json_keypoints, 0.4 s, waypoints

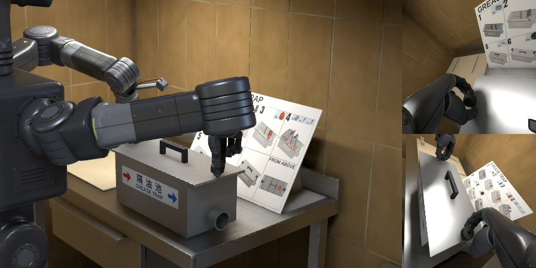R 450 -197 174, 0 0 -100, 73 68 0, 30, tips 15 24 125, 24 70 126, 6 70 125, -10 40 66, -22 39 59. L 455 139 174, 0 0 -100, -73 -69 0, 32, tips 15 -23 124, 24 -70 125, 6 -70 125, -10 -40 66, -21 -39 59. Base. Camera -600 -1310 723, 64 71 -29, 75 -66 1
{"right": {"points": [450.1, -196.6, 293.5, 431.6, -214.1, 173.6, 468.5, -179.7, 173.5], "thumb": [15.0, 24.4, 124.6], "index": [24.1, 69.7, 125.7], "middle": [6.1, 70.0, 125.3], "ring": [-10.0, 39.9, 66.2], "little": [-21.5, 38.8, 59.5]}, "left": {"points": [454.8, 139.3, 293.7, 436.2, 121.1, 173.7, 474.0, 156.8, 173.7], "thumb": [15.4, -22.7, 124.0], "index": [23.7, -69.6, 125.2], "middle": [6.4, -69.8, 125.4], "ring": [-9.5, -39.7, 66.1], "little": [-21.4, -39.3, 59.2]}, "base": [0.0, 0.0, 0.000]}

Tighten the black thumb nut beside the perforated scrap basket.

{"right": {"points": [449.3, -196.1, 294.1, 436.3, -205.1, 174.1, 461.8, -187.1, 174.1], "thumb": [15.9, 37.2, 121.7], "index": [23.3, 61.7, 124.0], "middle": [6.1, 63.0, 123.6], "ring": [-10.0, 40.8, 64.2], "little": [-20.6, 39.7, 58.6]}, "left": {"points": [453.8, 140.2, 294.3, 435.4, 127.2, 174.2, 472.5, 153.4, 174.3], "thumb": [14.5, -28.0, 124.0], "index": [23.7, -69.0, 125.3], "middle": [6.4, -68.8, 125.4], "ring": [-9.5, -39.7, 66.2], "little": [-20.6, -38.6, 59.3]}, "base": [0.1, 0.1, 0.000]}
